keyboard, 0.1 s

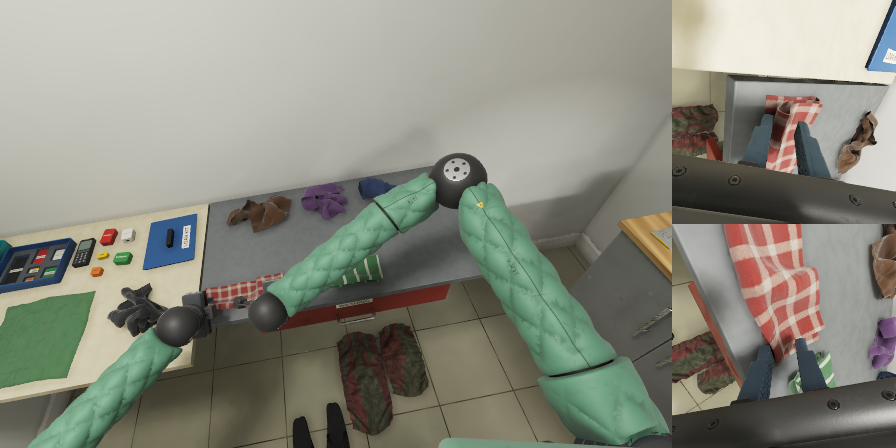R -221 857 488, -8 76 64, -11 -65 75, 26. L -422 857 459, -9 77 63, -11 -64 76, 26. Base. Camera 1645, -6 75 65, 100 7 0

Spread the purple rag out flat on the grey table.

R> r3 s1 k1 z3 L> r2 s1 z3
